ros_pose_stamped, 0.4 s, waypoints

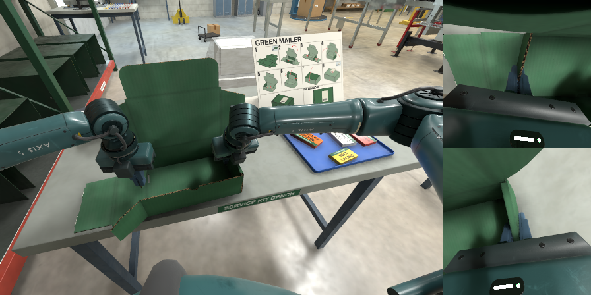R 507 -140 833, 42 2 -91, 5 -100 0, 9. L 482 111 836, 10 -1 -100, -15 -99 0, 2. Base. Camera 110 -20 1247, 73 -18 -66, -24 -97 0
right_pose: {position: {x: 0.5066, y: -0.1396, z: 0.8327}, orientation: {x: -0.976, y: -0.024, z: -0.214, w: 0.004}}
right_gripper: {position: 0.0093}
left_pose: {position: {x: 0.4818, y: 0.1115, z: 0.8361}, orientation: {x: 0.996, y: -0.073, z: 0.049, w: 0.002}}
left_gripper: {position: 0.0024}
base: {forward: 0.0000, left: 0.0000, turn_left: 0.000}

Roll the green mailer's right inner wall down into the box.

right_pose: {position: {x: 0.5066, y: -0.1371, z: 0.8220}, orientation: {x: -0.975, y: -0.022, z: -0.221, w: 0.007}}
right_gripper: {position: 0.0079}
left_pose: {position: {x: 0.4810, y: 0.1093, z: 0.8355}, orientation: {x: 0.996, y: -0.079, z: 0.049, w: 0.001}}
left_gripper: {position: 0.0031}
base: {forward: 0.0001, left: -0.0001, turn_left: 0.000}
